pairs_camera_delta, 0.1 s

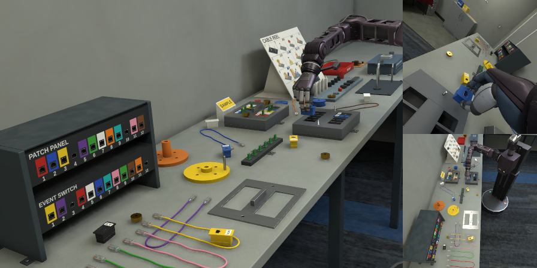R 354 -88 1543, 5 96 27, -56 25 -79, 16, tips 13 25 104, 20 53 105, 6 53 105, -8 36 47, -18 35 43. Base. Camera 529, -8 -95 -32

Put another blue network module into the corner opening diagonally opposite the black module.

position x=-1 y=+0 z=+1 rotation rx=+0.0 ry=+0.0 rz=+0.0 grip=-15 thumb thumb_x=+2 thumb_y=+19 thumb_z=-7 index index_x=-2 index_y=-10 index_z=-3 middle middle_x=-1 middle_y=-9 middle_z=-4 ring ring_x=+0 ring_y=+0 ring_z=+0 little little_x=+0 little_y=+0 little_z=+0 | base forward=-9 left=-18 turn_left=+0.6
